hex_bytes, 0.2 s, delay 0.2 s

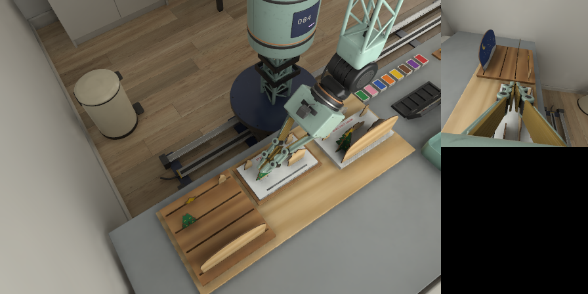R 60 858 441, -61 70 -38, -54 0 84, 2. Camera 965, -7 86 51, 100 8 0

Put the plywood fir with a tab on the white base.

7ED7FE811800800800FFE
